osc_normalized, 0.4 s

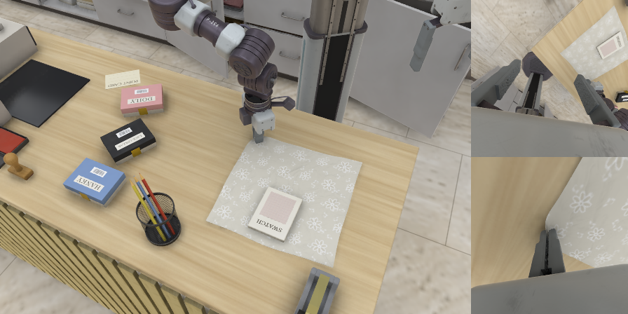R 347 -370 -5, 2 0 -100, 98 20 2, 2. L 512 -54 342, 0 0 -100, 0 -100 0, 104. Camera 1023 -510 795, -62 7 -78, 16 99 -4

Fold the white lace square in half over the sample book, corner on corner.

[0.209, -0.003, 0.294, -0.005, 0.016, -0.381, 1.00, 0.003, -0.002, -0.001, 0.000, 0.000, 0.000, -1.00]
